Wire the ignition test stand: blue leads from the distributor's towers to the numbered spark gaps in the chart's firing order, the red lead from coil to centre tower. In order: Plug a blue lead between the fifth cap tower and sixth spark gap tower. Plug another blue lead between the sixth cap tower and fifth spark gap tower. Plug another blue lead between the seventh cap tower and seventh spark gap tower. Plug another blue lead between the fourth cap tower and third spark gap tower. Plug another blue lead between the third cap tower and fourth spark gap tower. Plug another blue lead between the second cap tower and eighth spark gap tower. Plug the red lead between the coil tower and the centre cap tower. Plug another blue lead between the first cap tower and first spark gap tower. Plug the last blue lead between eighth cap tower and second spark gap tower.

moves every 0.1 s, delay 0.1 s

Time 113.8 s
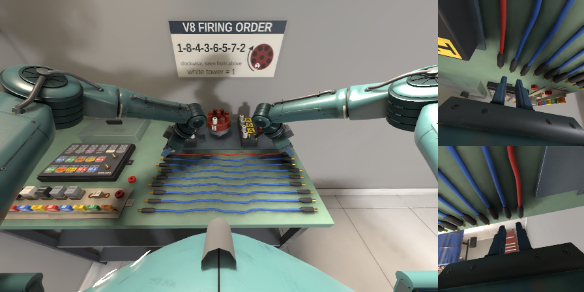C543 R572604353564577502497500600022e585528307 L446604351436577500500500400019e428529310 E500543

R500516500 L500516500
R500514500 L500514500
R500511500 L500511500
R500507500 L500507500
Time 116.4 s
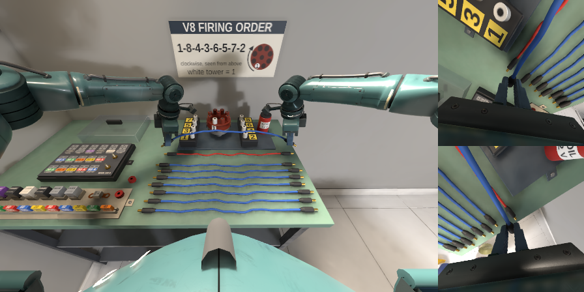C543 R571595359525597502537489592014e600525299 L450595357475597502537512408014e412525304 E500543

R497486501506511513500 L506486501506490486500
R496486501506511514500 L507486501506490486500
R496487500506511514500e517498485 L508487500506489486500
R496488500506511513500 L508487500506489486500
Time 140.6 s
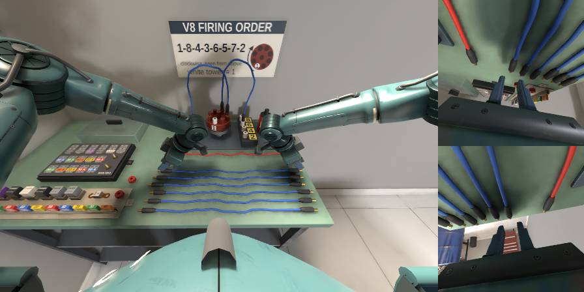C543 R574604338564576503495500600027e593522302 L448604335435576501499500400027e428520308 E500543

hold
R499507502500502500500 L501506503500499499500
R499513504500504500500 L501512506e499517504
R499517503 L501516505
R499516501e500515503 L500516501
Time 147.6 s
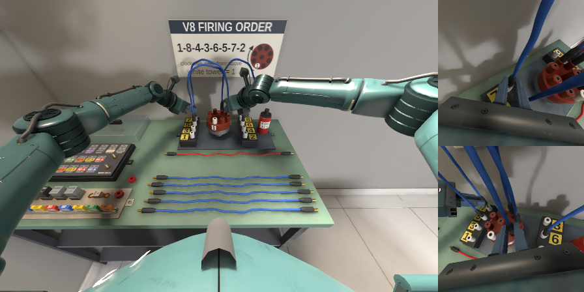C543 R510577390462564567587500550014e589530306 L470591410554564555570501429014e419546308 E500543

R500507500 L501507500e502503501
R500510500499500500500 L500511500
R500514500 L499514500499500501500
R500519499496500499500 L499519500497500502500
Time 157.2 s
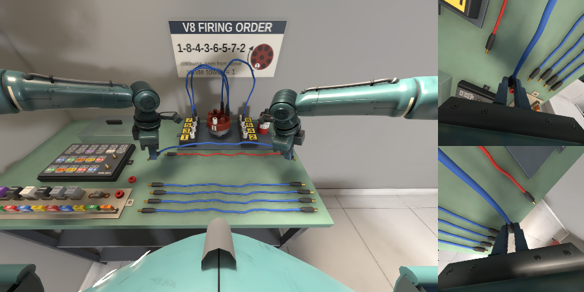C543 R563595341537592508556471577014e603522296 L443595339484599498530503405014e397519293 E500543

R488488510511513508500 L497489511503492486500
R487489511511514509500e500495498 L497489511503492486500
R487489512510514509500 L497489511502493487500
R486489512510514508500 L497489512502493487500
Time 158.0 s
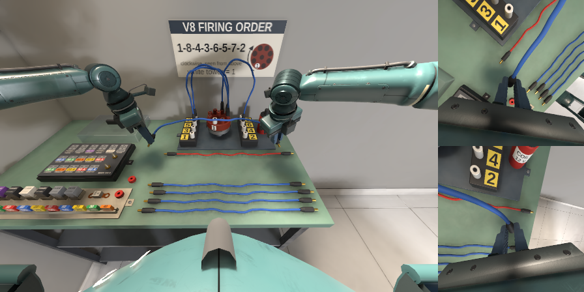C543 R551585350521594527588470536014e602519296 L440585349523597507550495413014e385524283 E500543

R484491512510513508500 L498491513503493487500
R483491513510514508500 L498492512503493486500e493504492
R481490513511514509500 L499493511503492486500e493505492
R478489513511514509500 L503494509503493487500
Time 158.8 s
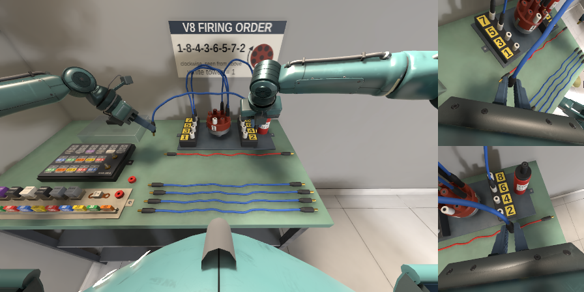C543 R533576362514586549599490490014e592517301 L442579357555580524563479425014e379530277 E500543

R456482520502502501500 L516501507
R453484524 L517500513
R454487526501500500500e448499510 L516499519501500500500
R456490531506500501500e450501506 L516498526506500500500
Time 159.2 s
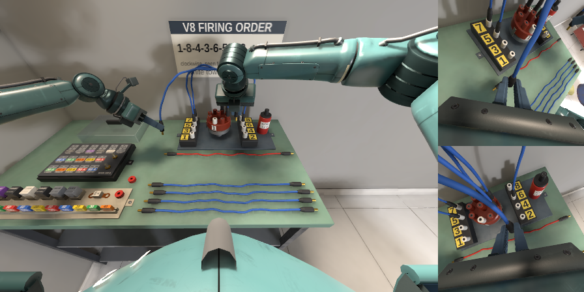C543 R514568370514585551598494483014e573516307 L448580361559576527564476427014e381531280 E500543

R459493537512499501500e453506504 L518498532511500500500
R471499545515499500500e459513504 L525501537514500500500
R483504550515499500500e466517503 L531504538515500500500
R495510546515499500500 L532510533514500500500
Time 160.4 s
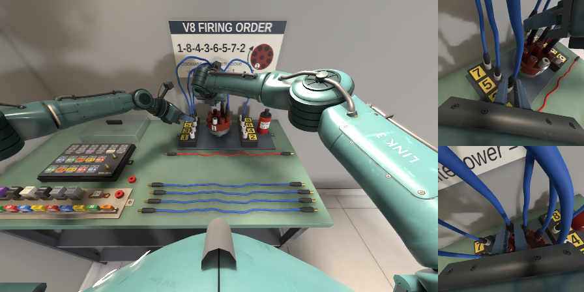C543 R497575404514564575598500482014e544530311 L470589387559564549564500423014e399539298 E500543

R500501500
L499501500
hold
hold
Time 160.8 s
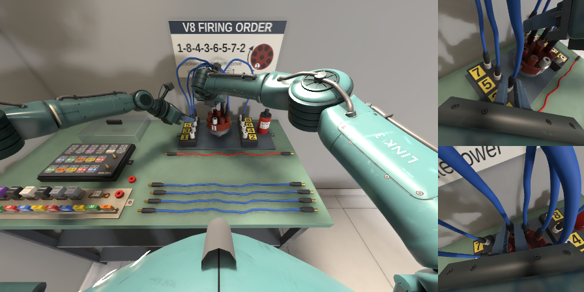C543 R497575404514564575598500482014e543530311 L470590387559564549564500423014e399538298 E500543

hold
R499502498498500500500 L501502499500500499500
R499503497496500501500 L501504499
R499503498 L501503500500500499500
R500502499
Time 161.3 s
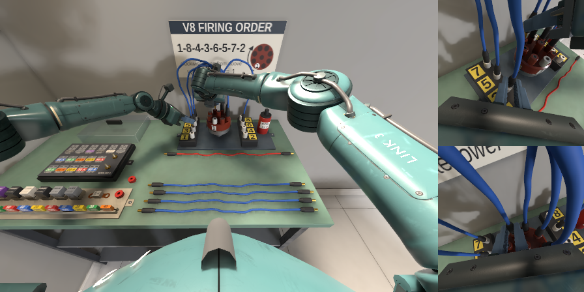C543 R497576403513567573598500482014e543530311 L470591387560564549564499423014e399539298 E500543

R500502500 L501501500
R500503500 L500502500
R500505500 L500505500
R500507500 L500507500
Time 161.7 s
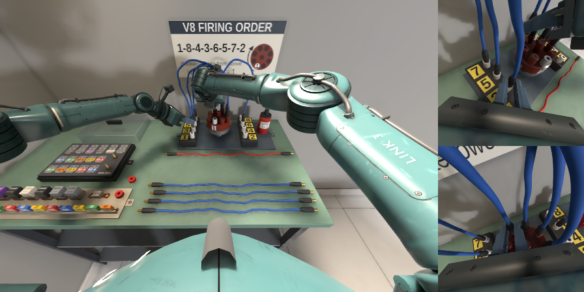C543 R497577403513567573598500482014e543531311 L470591387560563549564499423014e399540298 E500543

R500510500499500500500 L500510500
R500513500498500500500 L499514500499500501500
R500518500497500500500 L499519499497500503500
R500521498495500501500 L498522499496500504500
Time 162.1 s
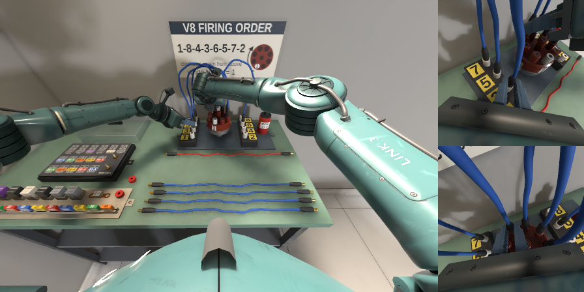C543 R497580403513567573598500482014e542533311 L470594387560563549564499423014e399542298 E500543

R499522497492500501500 L497526498494500506500
R499524496490500501500 L496525497493500507500
R499525495490500501500 L495525496493500507500
hold
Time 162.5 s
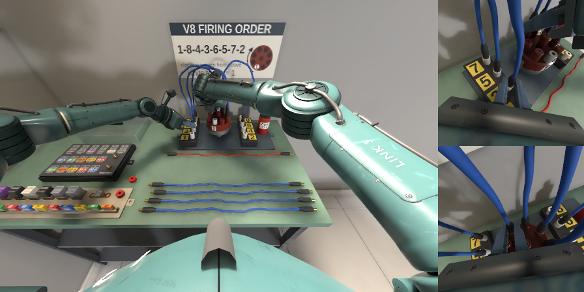C542 R496582404512569571598501482014e541535312 L470596388558565549564500424014e400542300 E500543

R499524495495500500500 L495525496495501503500
R499523495498500500500 L495523497497501501500
R500516497498501499500 L497516498498501500500
R500509499497501499500 L498509499498501500500
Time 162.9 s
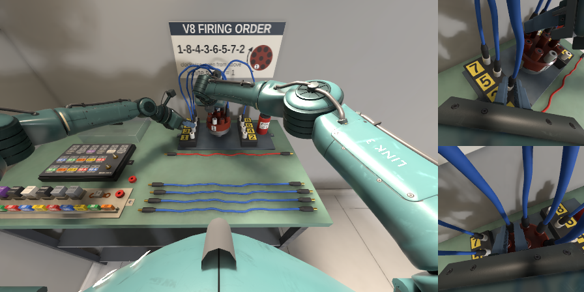C542 R496581404512567573599501483014e542534312 L470595388559564550564500423014e399543300 E500543

R500504500498500499500 L499504499498500500500
R500500501499500500500 L500500500499500500500e499495499
Le501496501
hold
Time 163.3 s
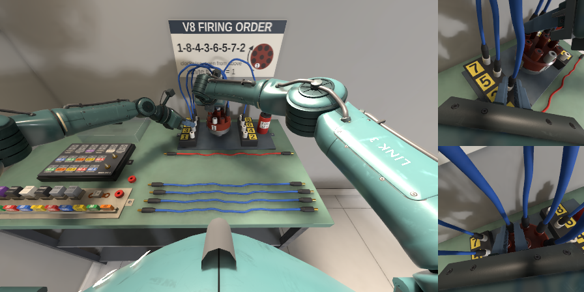C543 R496581403513567573598500483014e543533311 L470595387560563550564499423014e399542298 E500543

hold
hold
R500500501501500500510 L500500500500500500510
R500500501501500500505 L500500500500500500505
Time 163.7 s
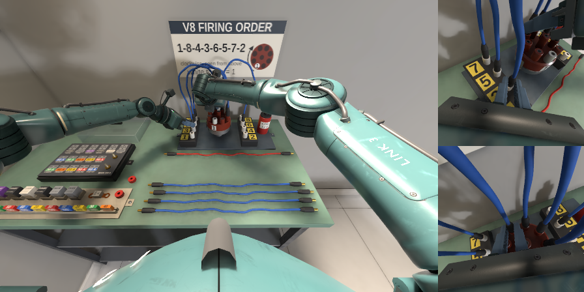C543 R497581403513568572598500482014e543533311 L470595387560564549564499423014e399542298 E500543

R500499499 L499499499
R500495493 L495496496
R499490485499500499500e509485500 L491492493
R498488478497497498500e513480500 L488489489499501501500
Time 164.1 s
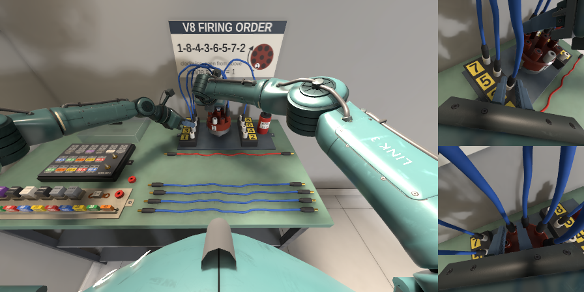C543 R497580402513567573598501482024e544532311 L469594386560564549564499423019e398541297 E500543

R499488473495495496500 L486489485498502504500
R503490470492492493500 L487491484497503508500
R505492468490489491508 L489493484496504512508
R508494467489488490500 L490495484496505513500
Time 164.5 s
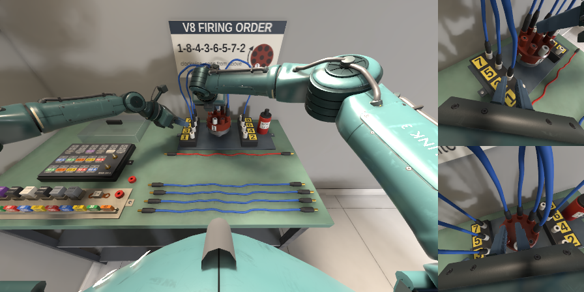C543 R496575391512571569599493490019e551524311 L464590380557568546562501422019e393537294 E500543

R510496467488488490500 L490497483495505513500
R512498468488488490500e518486496 L490498482495505514500e501481498
R515500469489488490500 L492499481495505514500e502481498
R517502470489488490500 L493499481496505513500e502484498
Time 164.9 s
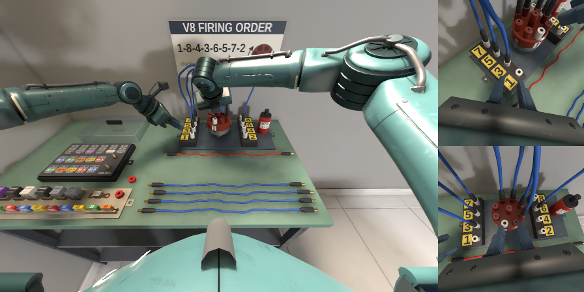C543 R500573377511580559597479510027e560518310 L460588373545581537555507417027e393529292 E500543

R518503471488488490500 L492500480495504513500
R519503472488489490500 L493501480495504514500
R521505473488489490500 L494501481495505514500
R522507474488488490500 L494503480495505513500
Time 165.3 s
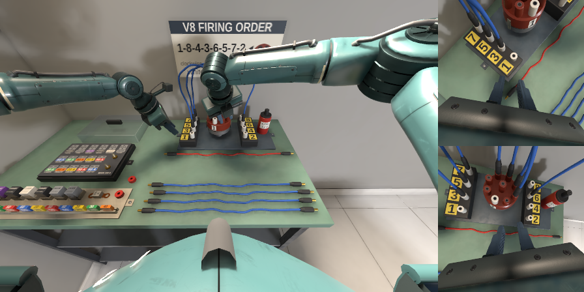C543 R508574364514587547590468531027e568514308 L456588364530591529548512413027e394522292 E500543

R523507475489488491500 L494503480495505513500
R524507476489489491500 L495503480496505513500
R525508477489489490500e514497495 L496503480495505513500e509487503
R525509478489488490500e513497495 L495503481495505513500
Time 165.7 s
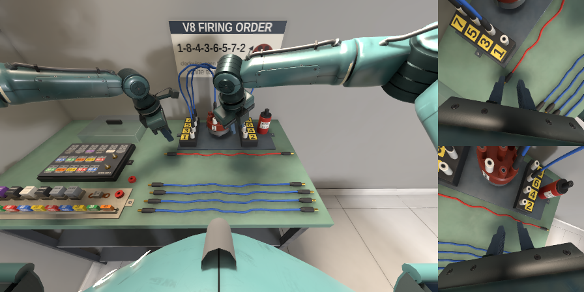C543 R518577353519592535577464552027e576514306 L454589356513597521538514409027e396518292 E500543

R525509479489488490500e513499496 L495504481495504513500
R526510480488489490500 L495505480495504514500
R527511481488489490500 L496505480495505514500
R527512482489488490500 L496505480496505513500
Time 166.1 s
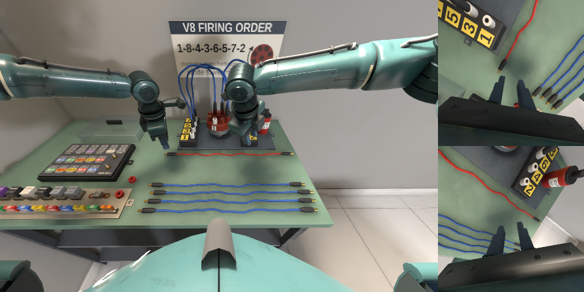C543 R529581344528593524560464571027e582514304 L452590347495599513529514405027e401513294 E500543

R527512482489488490500 L496505481496505513500
R527512482489488490500 L495506481495505513500
R527512483489489491500 L496506481495504513500
R527513484489489490500e510501496 L496506481495504513500
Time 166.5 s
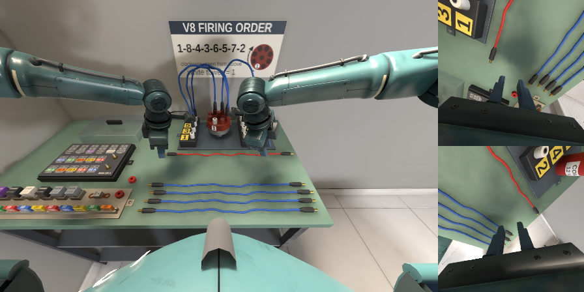C543 R541586336538591515541469586027e588515303 L450593339476597507519512403027e406511296 E500543

R527514485489488490500 L496507481495505513500e512506509
R527514486489488490500 L495509481495505513500e513508510
R527515487489489490500 L495509482495505513500e516504509
R528516488489488491500 L495509483496504513500
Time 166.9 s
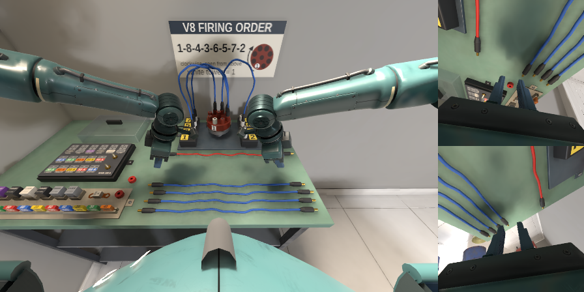C543 R553592329549587508521479596027e592517301 L449596330458591503510508401027e411512300 E500543

R527516489489488491500 L495511483496504513500
R523515491490490491500 L495511486496504512500
R519514493492492493500 L495510490496504510500
R514512495494494495500 L496509494497503507500
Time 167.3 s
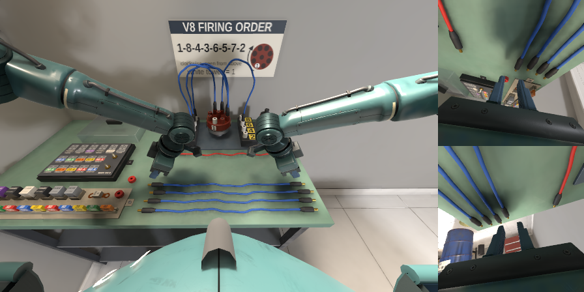C543 R564599324560580504502494600027e595520301 L446600323442581501503503400027e419513304 E500543

R510510497496496496500 L496508496498501504500
R507508499 L496507498
R504506500 L497505499500500500500
R502503500
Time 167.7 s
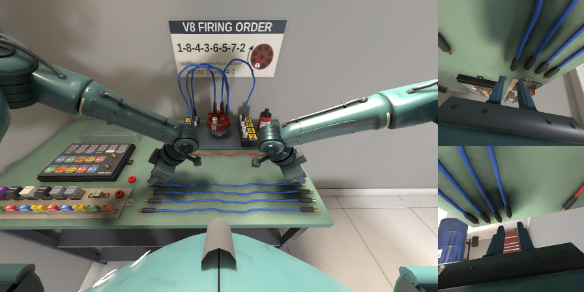C543 R569603323564576503495500600027e595522301 L445603321436577500500500400027e422516305 E500543

hold
hold
hold
R500506501500502500500 L501507501
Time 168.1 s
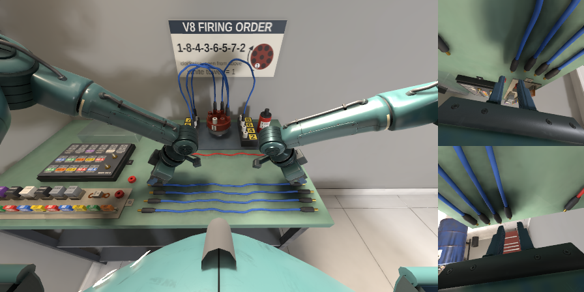C543 R570604323564577503496500600027e596523301 L444604321436577500500500400027e422516305 E500543

R500513502500504500500 L502514502e502514505
R500517502500503500500 L502517502e500521506
R500516501 L501516501e500520505
R500514500 L500514500
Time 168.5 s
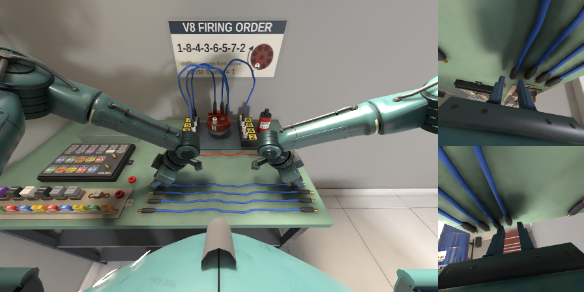C543 R570610323564577500499500600027e594526302 L445610322436577500500500400027e422521307 E500543

R500511500 L500511500
R500508500 L500507500
L500503500
R500501500 L500501500
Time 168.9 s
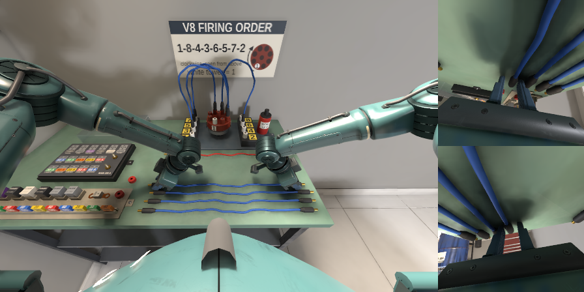C543 R570614323564576500499500600027e593529304 L445614322436577500500500400027e422526308 E500543

R500501500500501501473 L500501500500500500473
hold
R500501500500500500500
hold
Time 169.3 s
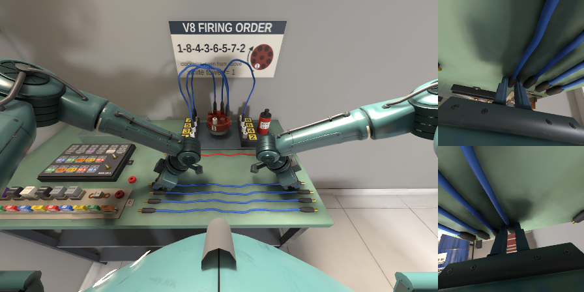C543 R570614324564577500500500600015e594529304 L445614322436577500500500400015e422526308 E500543

hold
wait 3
R500495501500501501500 L500494502501499499500
R500489503501502503500 L500488504502497498500
R500485505503505506500e510487492 L501486505503494495500
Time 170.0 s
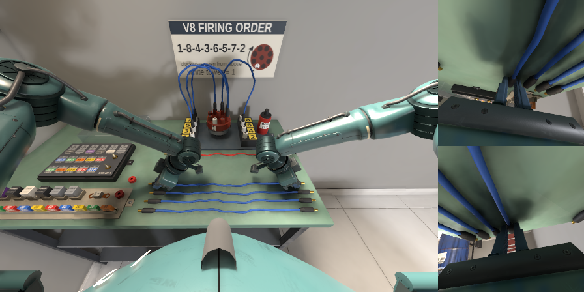C543 R570614324564577500500500600014e594529303 L445614322436577500500500400014e422525308 E500543

R500486505504507508500 L501486505505491493500
R500486506505509511500 L501486506507489491500
R499485507505510512500 L502485507508488490500
R499484509506510513500 L503484509509488489500
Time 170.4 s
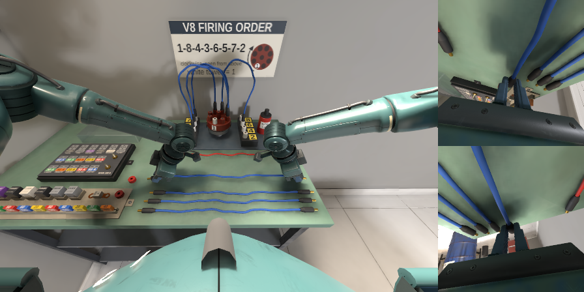C543 R570607326554584499510495599014e600524299 L445607324444583499513507401014e416521305 E500543

R498485510506510513500 L503484510509488489500
R498486510506510513500 L503485510509487489500
R498486511506510512500 L504486511509487489500e485492489
R497486512506511513500 L505486512508488489500
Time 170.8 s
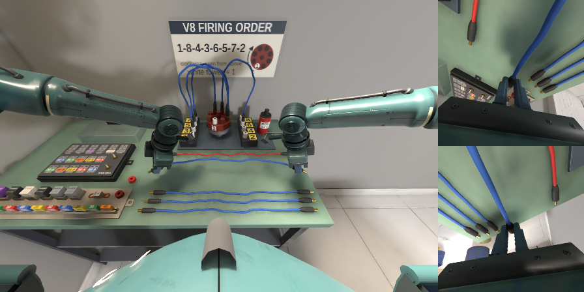C543 R569600330537593500527490596014e608523292 L447600329459591501533517407014e407518300 E500543

R497486512506511513500 L505486512508488489500
R497487512506510513500 L505487512509487488500
R496487513506510513500 L505487513509487488500
R496488513506510513500 L506488514509488489500
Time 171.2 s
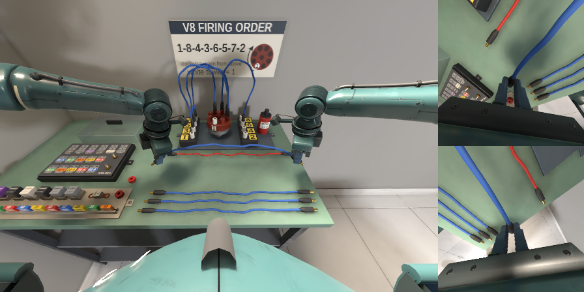C543 R568594335518598504544488589014e614523286 L449594334474596507554521418014e401516295 E500543

R496488514506510512500 L507488514508488489500
R495489514505511513500 L507488514508487489500
R494489514505511513500 L507489515509487489500
R494489515506510513500 L508490515509488489500
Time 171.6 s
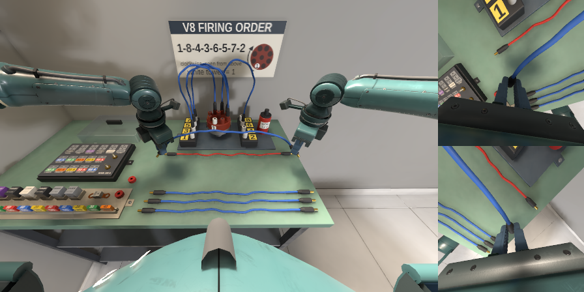C543 R566589341500599511559491580014e618524282 L451589340488598516571520433014e397516292 E500543

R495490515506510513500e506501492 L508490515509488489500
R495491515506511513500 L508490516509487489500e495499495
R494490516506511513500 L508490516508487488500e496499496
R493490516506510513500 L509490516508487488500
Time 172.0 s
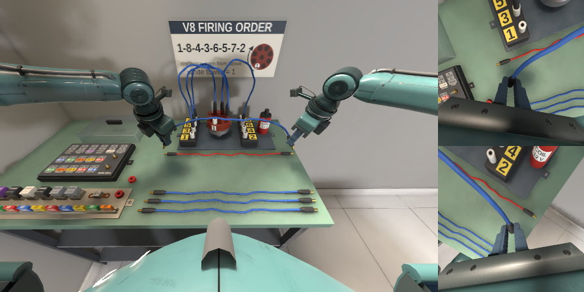C543 R564585347486597519571496571014e621525279 L454585346498596527584516448014e394517290 E500543

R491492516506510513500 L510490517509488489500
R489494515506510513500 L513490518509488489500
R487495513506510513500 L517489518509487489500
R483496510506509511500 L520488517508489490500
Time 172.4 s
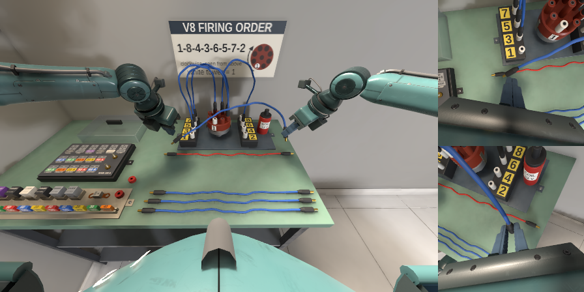C543 R560581355470590533582507557014e622527277 L459580354509591541595505468000e394517290 E500543

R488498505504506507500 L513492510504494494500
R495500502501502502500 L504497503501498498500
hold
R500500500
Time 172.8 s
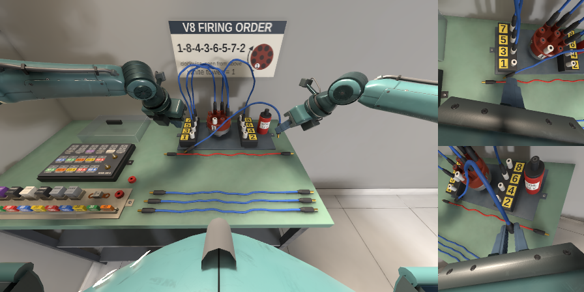C543 R555580358464584541586513550014e623529277 L465577359513587548598497479000e396517292 E500543

R500500500 L500500500500500500531
R498495500501500500500 L499501498501500500500
R496488499503500499500 L499501494502500500500
R492480498504499498500 L498503490503500499500
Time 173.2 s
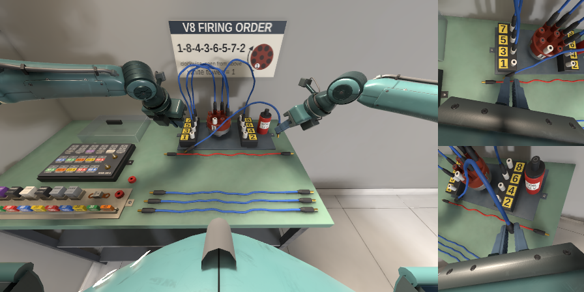C543 R555580358464584540586513550014e622528277 L465577359513586549598497479007e396517291 E500543

R489475498505498497500 L497505488504499499500
R484470499507498496500 L495509486506499499500
R479466500508498496500 L495512485507499499500
R474464501508498496500e487480510 L495515487507499499500
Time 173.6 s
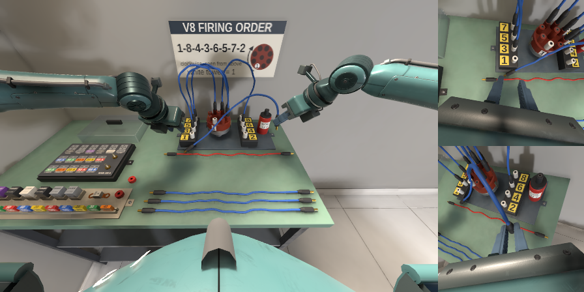C543 R550569357467582546585505553014e621525278 L463579354513583555598498480031e392519288 E500543

R470465503509498496500e483477512 L495518490508499499500
R469468504509498496500 L495521493508499499500
R468470504509498496500 L496521497507500499500
R468474504508499496500 L496520500507500499500e497514500
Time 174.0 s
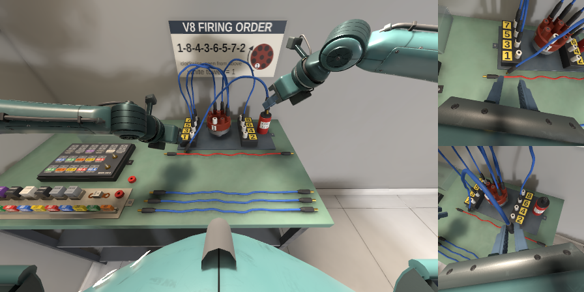C543 R539555358470578555583494555014e615516283 L462585349513576563598499481031e387525286 E500543

R468478504507499497500 L497519502507499499500
R470482504 L499516504506499499500
R474486503 L499514506505499500500
R479490502501500500500 L500510506504500500500
